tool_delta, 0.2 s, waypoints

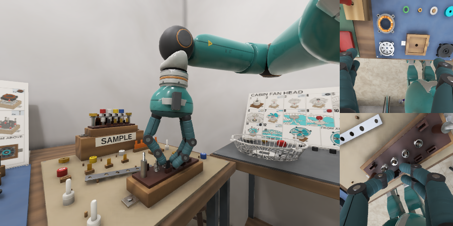R -4 100 265, -7 100 -2, 98 8 18, 9, tips 0 -12 144, 12 13 146, -12 15 146. L -434 -113 -68, 0 100 0, 70 0 72, 126, tips 0 75 145, 12 -74 147, -12 -74 147. Base. Head -46 1. Camera 158, 0 2 100, 100 0 0

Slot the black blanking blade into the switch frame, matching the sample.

R501500500500499500502t500497503i500500500m500500500 L500501500 B500500500 E501501
